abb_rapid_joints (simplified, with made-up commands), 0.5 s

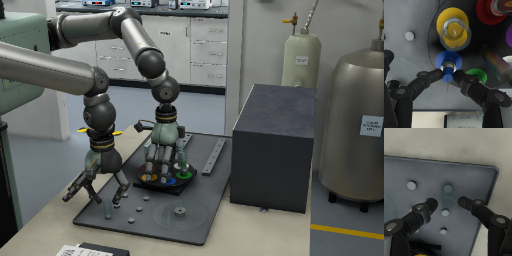R joints 114 37 -125 106 -65 13 -38, 522 -225 65, 0 0 -100, -97 -23 0, 27, tips 0 -23 145, 23 100 131, 0 21 146, -23 102 129. L joints 104 -7 -118 57 -70 27 63, 619 -39 80, 1 -2 -100, 4 100 -2, 12, tips 0 16 144, 23 -78 145, 0 -14 146, -23 -78 145. Torso joints 726. Base. Camera 1036 -1080 670, -29 88 -38, 95 31 0
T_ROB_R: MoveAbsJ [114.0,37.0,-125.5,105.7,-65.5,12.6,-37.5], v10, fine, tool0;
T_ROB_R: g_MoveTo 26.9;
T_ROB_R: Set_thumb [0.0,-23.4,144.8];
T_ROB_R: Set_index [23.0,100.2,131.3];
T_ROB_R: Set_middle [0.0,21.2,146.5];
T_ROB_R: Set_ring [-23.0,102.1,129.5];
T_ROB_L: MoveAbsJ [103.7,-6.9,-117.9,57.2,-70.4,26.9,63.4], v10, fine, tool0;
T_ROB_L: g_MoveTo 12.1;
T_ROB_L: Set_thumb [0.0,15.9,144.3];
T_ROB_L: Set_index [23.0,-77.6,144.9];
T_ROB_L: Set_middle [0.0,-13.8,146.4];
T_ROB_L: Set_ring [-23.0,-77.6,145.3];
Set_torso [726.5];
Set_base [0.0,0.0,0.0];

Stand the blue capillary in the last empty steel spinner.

T_ROB_R: MoveAbsJ [113.6,36.6,-126.9,105.6,-63.8,12.0,-37.3], v20, fine, tool0;
T_ROB_R: g_MoveTo 14.6;
T_ROB_R: Set_thumb [0.0,-16.6,143.5];
T_ROB_R: Set_index [23.0,100.5,131.0];
T_ROB_R: Set_middle [0.0,12.5,144.3];
T_ROB_R: Set_ring [-23.0,100.7,130.2];
T_ROB_L: MoveAbsJ [104.4,-6.8,-117.6,57.5,-71.0,27.3,63.2], v20, fine, tool0;
T_ROB_L: g_MoveTo 34.4;
T_ROB_L: Set_thumb [0.0,28.2,144.3];
T_ROB_L: Set_index [23.0,-91.9,137.7];
T_ROB_L: Set_middle [0.0,-25.9,146.3];
T_ROB_L: Set_ring [-23.0,-91.8,137.2];
